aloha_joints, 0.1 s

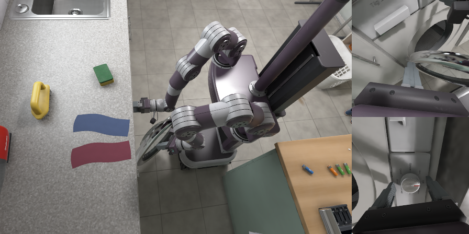R joints -26 56 69 46 27 -82 75, 569 -47 777, 100 0 1, -1 19 98, 80. L joints 2 53 39 116 -11 -76 140, 417 162 723, 74 -15 -65, -52 -74 -42, 0. Torso joints 645. Camera 479 444 1717, -16 -40 -90, -98 14 11
[0.038, 0.922, 0.679, 2.022, -0.188, -1.333, 2.438, 0.00, -0.461, 0.972, 1.213, 0.799, 0.467, -1.437, 1.313, 0.85, 0.645]

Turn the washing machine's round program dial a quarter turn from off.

[0.038, 0.962, 0.697, 2.023, -0.194, -1.258, 2.348, 0.00, -0.454, 0.973, 1.203, 0.796, 0.461, -1.422, 1.309, 0.45, 0.645]
